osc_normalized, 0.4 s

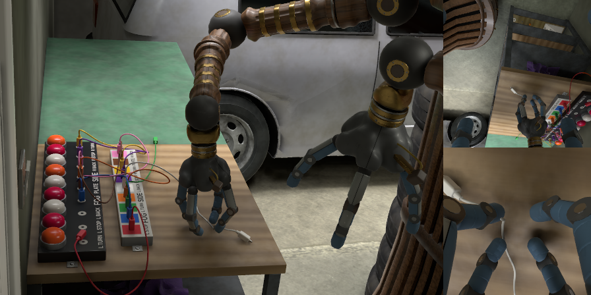R 553 -51 27, -10 9 -99, 76 -64 -13, 48, tips 0 -34 179, 34 0 179, 0 33 179, -34 0 179. L 395 368 322, 5 -20 -98, 53 83 -15, 195, tips 0 110 179, 110 0 179, 0 -110 179, -110 0 179. Base. Camera 892 1336 885, -23 -88 -42, -97 21 10

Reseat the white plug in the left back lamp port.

[-0.001, -0.011, 0.015, 0.129, -0.264, 0.000, 0.51, 0.000, 0.000, 0.000, 0.000, 0.000, 0.000, 0.000, 0.000, 0.000, 0.000, 0.000, 0.000, -0.002, -0.001, 0.001, 0.000, 0.000, 0.000, -1.00, 0.000, 0.000, 0.000, 0.000, 0.000, 0.000, 0.000, 0.000, 0.000, 0.000, 0.000, 0.000, 0.000, 0.000, 0.000]
